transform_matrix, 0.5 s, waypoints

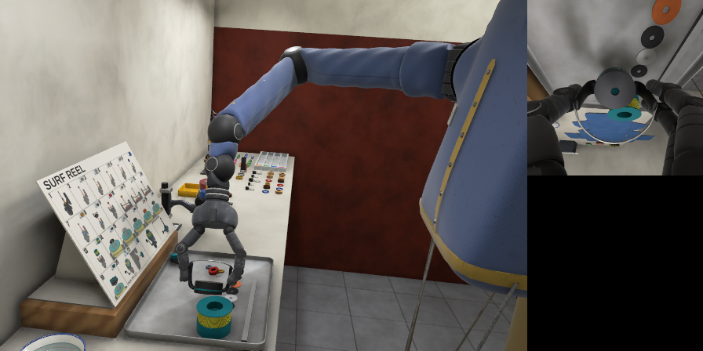R 631 -42 76, -8 48 -88, -99 -15 1, 91, tips 0 -59 176, 15 55 178, -15 53 178. Base. Camera 377 808 578, 16 -95 -27, -98 -18 7
matrix: 0.130 -0.988 -0.083 0.631 -0.866 -0.154 0.476 -0.042 -0.483 0.010 -0.875 0.076; gripper: 0.091; thumb: 0.000 -0.059 0.176; index: 0.015 0.055 0.178; middle: -0.015 0.053 0.178
base: 0.000 0.000 0.000

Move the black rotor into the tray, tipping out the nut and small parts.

matrix: -0.398 -0.916 0.048 0.669 -0.908 0.401 0.122 0.012 -0.131 0.005 -0.991 0.092; gripper: 0.076; thumb: 0.000 -0.039 0.175; index: 0.015 0.035 0.176; middle: -0.015 0.035 0.176
base: 0.000 0.000 -0.001
